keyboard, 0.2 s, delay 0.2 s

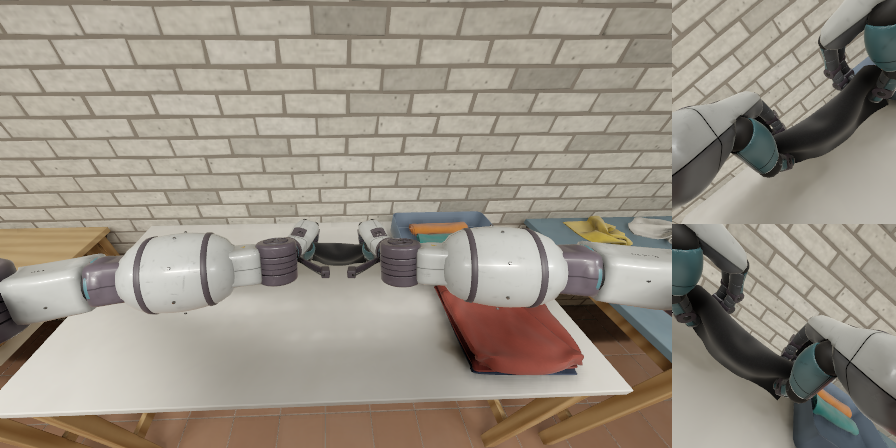R 94 514 532, 0 91 42, -14 -42 90, 26, tips 21 35 153, 30 81 155, 6 81 154. L -78 515 533, 1 91 42, -15 42 -90, 23, tips 21 -36 153, 29 -81 154, 6 -78 154. Base. Head 0 38. Camera 1502, 0 62 79, 100 0 0

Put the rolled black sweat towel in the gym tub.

R> x5 thumb 1 4 0 index 0 -4 0 middle 0 -2 0 L> x1 B 2 -36 0.0
